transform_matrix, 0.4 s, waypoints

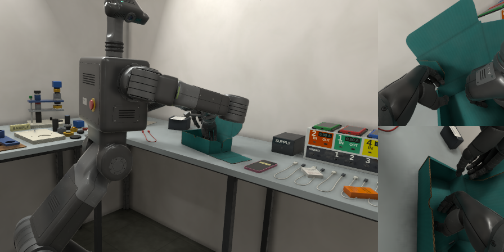R 496 43 19, 6 -16 -99, 56 82 -10, 29, tips 15 24 124, 21 66 124, 4 70 125, -12 70 122, -28 72 109. L 533 145 108, 32 -16 -94, -95 -5 -31, 30, tips 15 -23 125, 22 -67 125, 4 -70 125, -13 -70 122, -27 -72 109. Base. Camera -406 -1064 395, 57 80 -19, 82 -57 5
right matrix: -0.827 0.560 0.056 0.496 0.547 0.822 -0.158 0.043 -0.134 -0.100 -0.986 0.019; gripper: 0.029; thumb: 0.015 0.024 0.124; index: 0.021 0.066 0.124; middle: 0.004 0.070 0.125; ring: -0.012 0.070 0.122; little: -0.028 0.072 0.109
left matrix: 0.002 -0.948 0.317 0.533 -0.986 -0.055 -0.158 0.145 0.167 -0.312 -0.935 0.108; gripper: 0.030; thumb: 0.015 -0.023 0.125; index: 0.022 -0.067 0.125; middle: 0.004 -0.070 0.125; ring: -0.013 -0.070 0.122; little: -0.027 -0.072 0.109
base: 0.000 0.000 0.000

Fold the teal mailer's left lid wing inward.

right matrix: -0.827 0.560 0.044 0.495 0.545 0.820 -0.177 0.042 -0.136 -0.122 -0.983 0.006; gripper: 0.046; index: 0.023 0.099 0.125; ring: -0.012 0.070 0.121
left matrix: -0.088 -0.962 0.258 0.523 -0.983 0.042 -0.177 0.159 0.160 -0.270 -0.950 0.106; gripper: 0.032; index: 0.022 -0.071 0.126; middle: 0.004 -0.070 0.126; little: -0.027 -0.073 0.109
